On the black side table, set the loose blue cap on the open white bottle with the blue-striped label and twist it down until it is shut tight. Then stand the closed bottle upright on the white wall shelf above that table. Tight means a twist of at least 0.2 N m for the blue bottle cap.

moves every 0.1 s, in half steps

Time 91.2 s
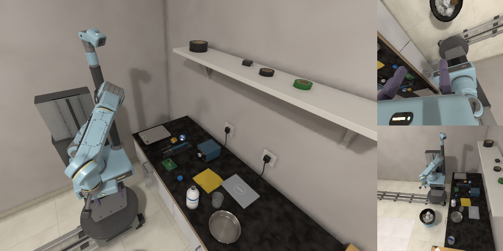C536 R414664346500600500407500463072e416586423

hold
R508504510500486500500
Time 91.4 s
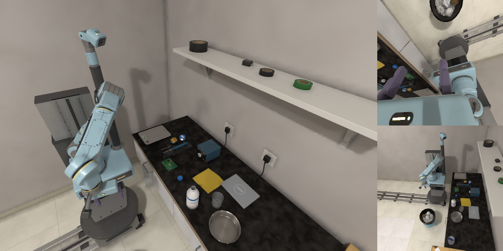C536 R414665346500600500408500461072e416586423

R520510522500462500500
R533516539500434500500
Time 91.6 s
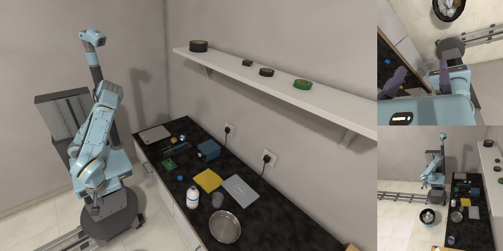C536 R417666349500600500416500445072e414585425

R542520552500414500497
R550524562500400500500
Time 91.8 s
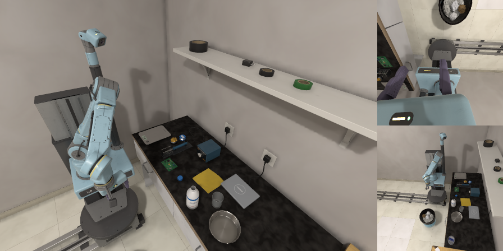C536 R422669356500600500442500419069e410582427

R553526563500396500500
R551524559500398500500
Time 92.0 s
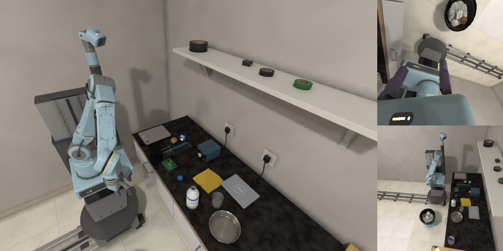C536 R428671363500600500477500403069e406579429

R551524564500396500495
R553526563500396500500
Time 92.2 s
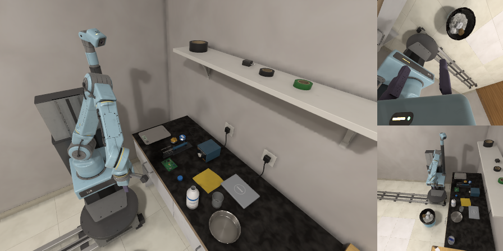C536 R434674370500600500517500402064e403578429

R552526561500396500500
R552526561502396499500
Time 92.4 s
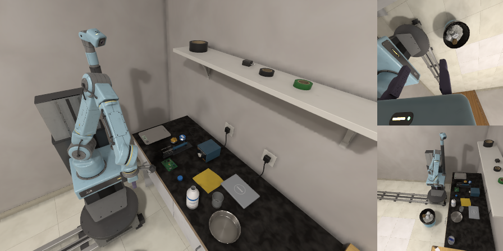C536 R440677376500600500555500416064e402577429

R550524562502398499495
R552526561500398500500
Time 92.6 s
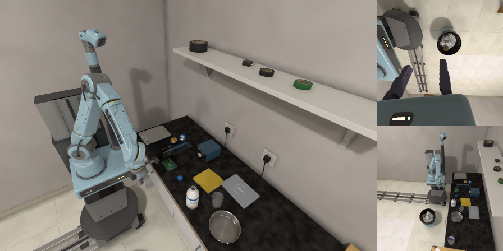C536 R445680383500600500583500444059e402577429

R550526562500396500500
R550526562500398500500
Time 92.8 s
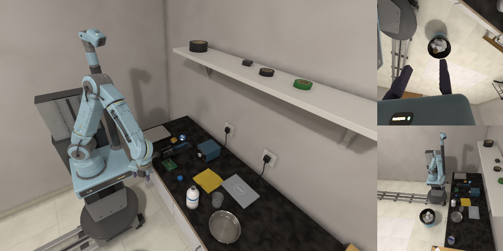C536 R451683390500600500598500481059e403578429

R553526563500396500497
R552526561500398500500
